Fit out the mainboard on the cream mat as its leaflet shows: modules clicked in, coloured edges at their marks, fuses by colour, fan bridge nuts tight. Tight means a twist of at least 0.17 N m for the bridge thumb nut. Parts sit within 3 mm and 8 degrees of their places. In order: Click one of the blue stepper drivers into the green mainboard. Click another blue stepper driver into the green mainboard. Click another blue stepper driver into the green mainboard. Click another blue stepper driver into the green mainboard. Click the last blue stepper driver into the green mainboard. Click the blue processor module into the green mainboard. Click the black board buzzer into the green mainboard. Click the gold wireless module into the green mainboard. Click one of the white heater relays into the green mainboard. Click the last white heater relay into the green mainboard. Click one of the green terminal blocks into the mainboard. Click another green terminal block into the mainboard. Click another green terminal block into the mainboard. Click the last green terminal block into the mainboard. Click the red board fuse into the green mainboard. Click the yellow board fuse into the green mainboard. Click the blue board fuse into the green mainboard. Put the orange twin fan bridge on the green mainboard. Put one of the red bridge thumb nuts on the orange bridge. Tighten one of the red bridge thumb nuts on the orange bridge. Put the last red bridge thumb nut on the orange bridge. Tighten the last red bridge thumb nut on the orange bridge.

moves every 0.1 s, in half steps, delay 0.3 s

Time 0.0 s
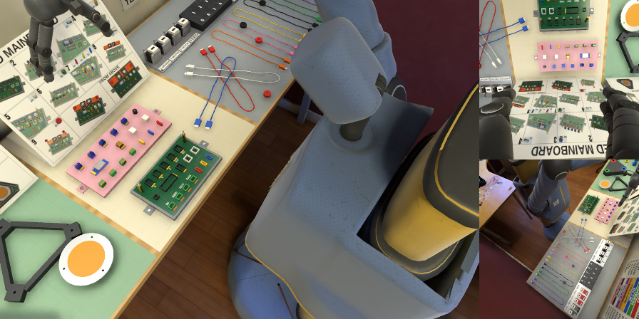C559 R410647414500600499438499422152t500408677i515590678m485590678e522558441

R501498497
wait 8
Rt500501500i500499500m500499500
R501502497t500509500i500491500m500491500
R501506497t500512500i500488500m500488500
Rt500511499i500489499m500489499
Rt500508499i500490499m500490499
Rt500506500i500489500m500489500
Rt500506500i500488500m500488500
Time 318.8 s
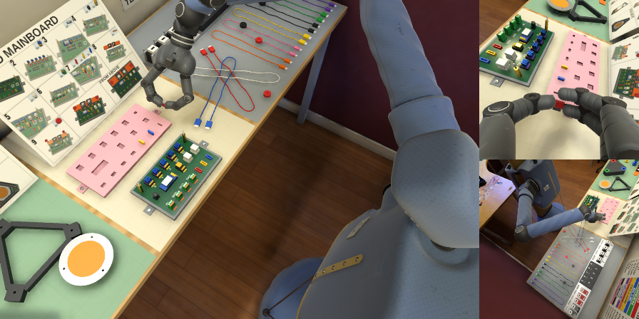C559 R451703417464574443408482534007t500483659i515507659m485517661e593641482

R493520481459500528500
R494520483467500523500
R496520486479500515500
R498512489i500499500m500494497
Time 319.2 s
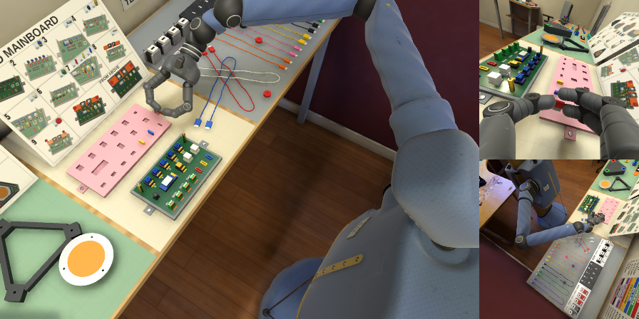C559 R449706413453545424412477542007t500483659i515507659m485517661e604664487

R499504494495500503500
hold
hold
hold
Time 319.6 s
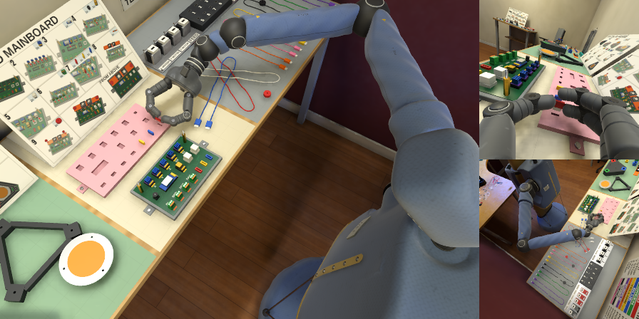C559 R448709411449527419415475546007t500483659i515507659m485517661e608677488

hold
R501500497
R498500497
hold
hold
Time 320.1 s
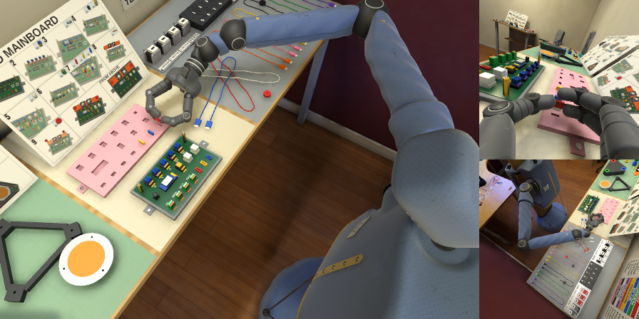C559 R448709411448526418415475546006t500483659i515506659m485517661e608678488

hold
R503502501502498499500e497494502
R501506502502496499500e493496500
R500508500500496500500e493500500
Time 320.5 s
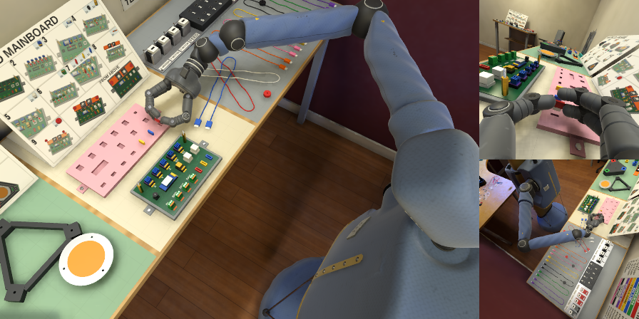C559 R448710411448526418415475546006t500483659i515506659m485517661e607679488

R499506498
R502504499
hold
R501498497
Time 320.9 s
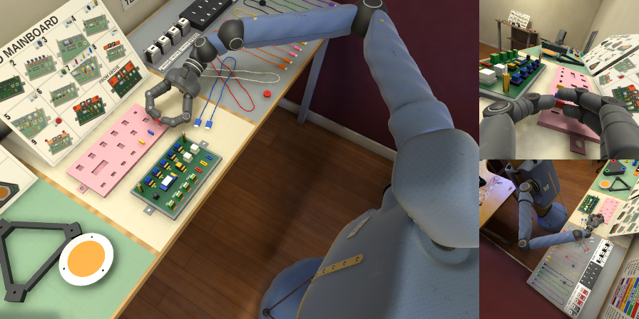C559 R448711411450526417414475544006t500483659i515506659m485517661e606677488

hold
R501498497
hold
hold
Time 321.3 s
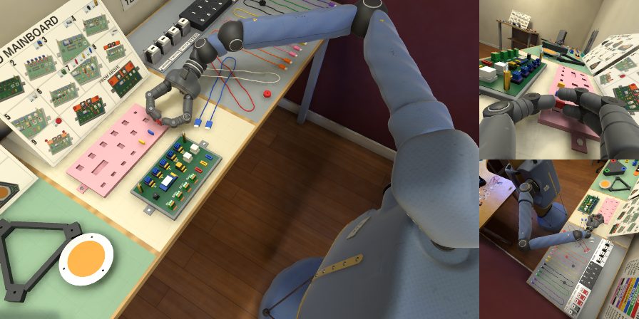C559 R448712411450526417414475544006t500483659i515506659m485517661e606678488

hold
hold
R502496499
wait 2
Rt500503499m500493496
hold
R500498496
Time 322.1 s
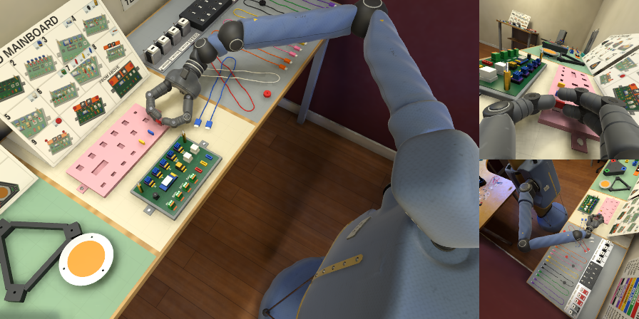C559 R448712411450526417414475544006t500483659i515506659m485517661e607678488

hold
R500500496501498502500
R500502496502498503500
R501502497502500503500
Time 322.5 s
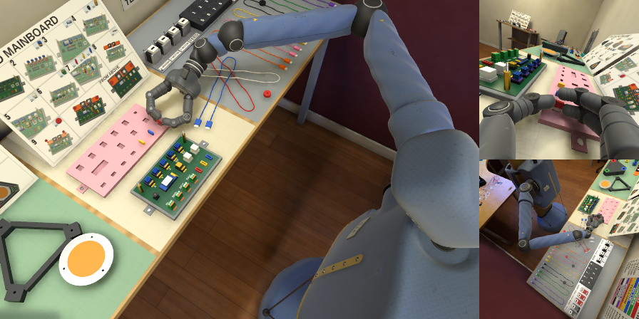C559 R448712411450526417414475544006t500482660i515506659m485516660e607678488

R501502497502500503500
R502502499502500503500
R501502497
hold
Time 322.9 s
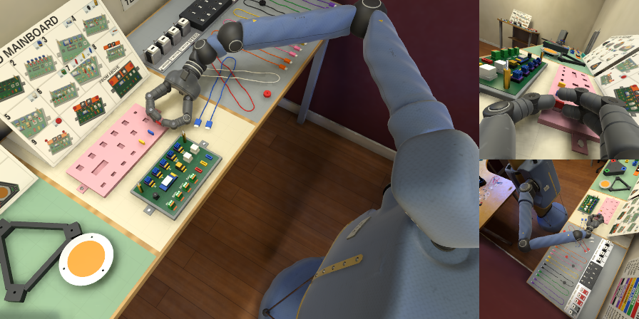C559 R448713411451526417414473543006t500482660i515506659m485516660e606678488

hold
hold
R500498500
R501498502t500504498m500495498
